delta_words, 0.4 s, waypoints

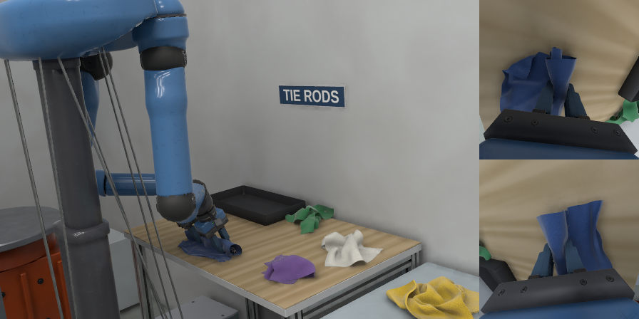R -114 660 1712, 31 92 24, -73 39 -56, 26. L -193 659 1817, 31 92 23, 74 -39 55, 25. Base. Camera 1544, -2 22 98, 100 9 0

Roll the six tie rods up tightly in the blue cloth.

R right 14 up 4 away 11 tipaway 6 tipright 8 close 6 L right 13 up 4 away 10 tipaway 6 tipright 8 close 7
